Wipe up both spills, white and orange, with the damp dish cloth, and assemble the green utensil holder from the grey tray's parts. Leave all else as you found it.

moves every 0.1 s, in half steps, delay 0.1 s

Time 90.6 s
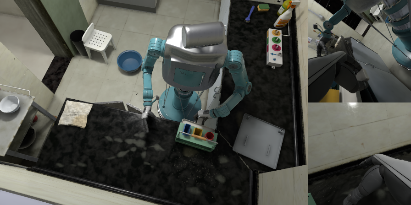C567 R501829347553547429430477433096t515488623i521606624m504606625e489829468 L586856365493598480596502471030t514477624i521433625m505431626e660822414

L475498452t506467488m500513495
L481498451e465506463
L484500456
L487502461
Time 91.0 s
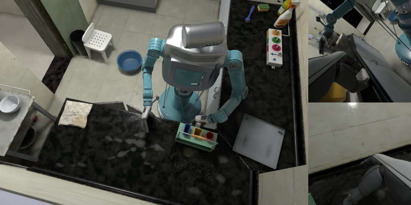C567 R501829346553547429430477433096t515488623i521606624m504606625e489829468 L581856355493598480596502472030t516477624i521433625m505432626e653823406

L491504470
L493502478
L495500489
hold
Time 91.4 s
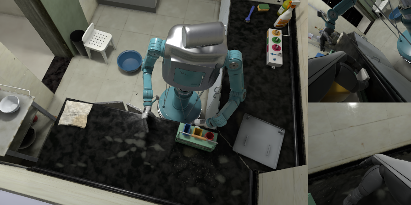C567 R501829346553547429430477433096t515488623i521606624m504606625e489829468 L580857350493598480596501472030t516477624i521433625m505432626e650823402

hold
L500502500t502474492i499516495m500509497
Lt501491498i500506499m500503499
Lt500501500i500499500m500499500
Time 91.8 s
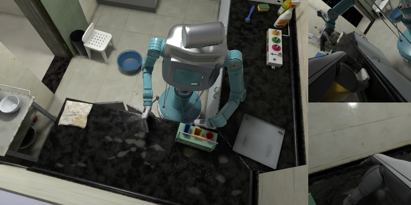C567 R501829347553547429430477433096t515488623i521606624m504606625e489829468 L580857350493598480596501472030t515477624i521432625m505431626e650823402

L500500500t500501500i500499500m500499500
Lt500501500i500498500m500498500
L501498502t500502500i500498500m500498500
L506486513t501505500i500494500m500495500
